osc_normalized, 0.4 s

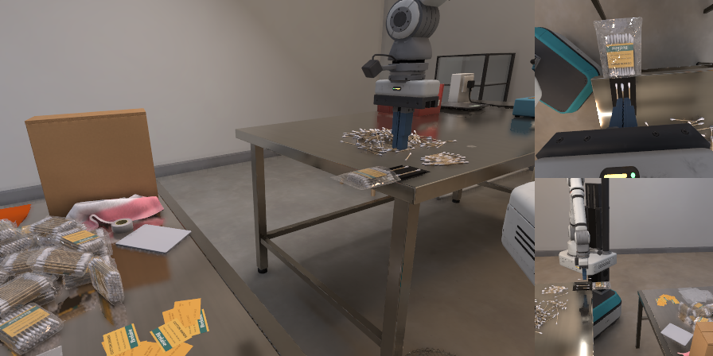R 326 344 686, 0 1 -100, 69 72 0, 1. Camera -373 421 838, 91 26 -31, 27 -96 -4

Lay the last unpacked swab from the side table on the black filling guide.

[0.044, -0.058, -0.236, 0.000, 0.004, -0.030, 0.99]
